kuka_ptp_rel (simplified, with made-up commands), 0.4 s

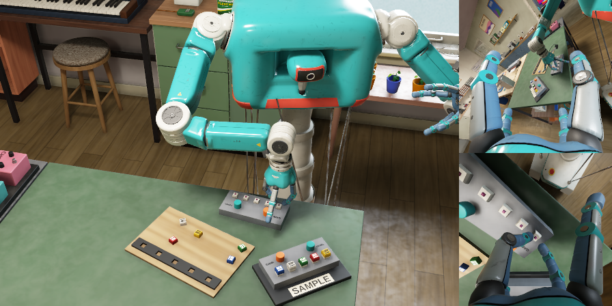R joints 60 30 -65 101 66 -94 10, 402 -89 55, 0 0 -100, 38 92 0, 15, tips 0 -14 123, 91 0 113, 0 15 123, -94 0 111. L joints 14 42 22 115 -61 87 -130, 369 284 322, 15 -97 -21, -99 -16 3, 126, tips 0 73 123, 73 0 123, 0 -73 123, -73 0 123. Torso joints 464. Base. Camera 1543 -213 1125, -79 -1 -62, 1 100 -2

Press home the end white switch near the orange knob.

R: GRIP(0.0)
R: SET_thumb({thumb_x 0.0, thumb_y 6.2, thumb_z 0.1})
R: SET_middle({middle_x 0.0, middle_y -5.9, middle_z 0.3})
